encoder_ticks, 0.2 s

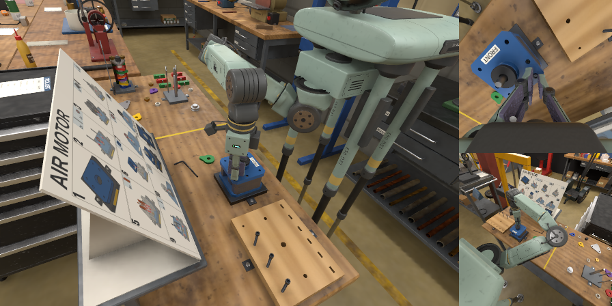R joints 49 112 -68 123 -60 95 119, 562 120 80, 0 0 -100, 64 77 0, 9. Torso joints 613. Base. Camera 812 504 524, -39 -66 -64, -89 46 7
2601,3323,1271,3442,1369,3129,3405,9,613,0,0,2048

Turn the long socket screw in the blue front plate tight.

2616,3344,1266,3449,1379,3108,3732,5,614,0,0,2048
